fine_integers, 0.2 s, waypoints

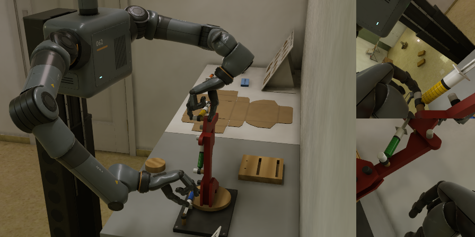R 496 -184 141, 69 14 -71, 50 61 61, 12, tips 16 27 123, 25 67 125, 6 44 75, -13 40 67. L 450 -2 325, 3 -29 -96, 95 31 -6, 26, tips 15 -18 123, 26 -76 125, 6 -45 64, -14 -42 56. Base. Camera 964 -1222 907, -40 82 -41, 90 43 -1
49569,-18435,14122,10064,22246,5863,1218,1633,2655,12337,2529,6667,12509,560,4378,7490,-1310,4020,6657,44998,-159,32451,17089,23704,-3258,2586,1517,-1791,12344,2614,-7552,12467,560,-4502,6360,-1353,-4247,5638,0,0,0

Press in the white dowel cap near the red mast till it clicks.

49552,-18435,14137,10063,22244,5865,1240,1634,2637,12340,2483,6676,12506,560,4380,7446,-1317,4020,6667,44950,-168,32434,17163,23653,-3259,1197,1629,-2392,12245,2614,-6954,12368,560,-4515,6362,-1337,-4208,5677,0,-1,-2
